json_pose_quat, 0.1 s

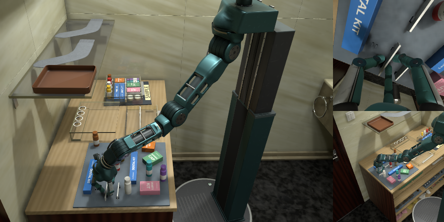R 619 167 27, 0 0 -100, -98 21 0, 21, tips 0 -19 152, 16 9 152, -16 9 152. Base. Camera 626 1016 1014, -24 -79 -57, -96 26 4
{"arm": {"position": [0.619, 0.167, 0.027], "rotation": [0.000, 0.630, -0.777, 0.001], "gripper": 0.021, "thumb": [0.000, -0.019, 0.152], "index": [0.016, 0.009, 0.152], "middle": [-0.016, 0.009, 0.152]}, "base": [0.000, 0.000, 0.000]}

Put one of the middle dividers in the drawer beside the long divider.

{"arm": {"rotation": [-0.001, 0.629, -0.777, 0.001], "gripper": 0.020, "thumb": [0.000, -0.018, 0.152], "middle": [-0.015, 0.009, 0.152]}}
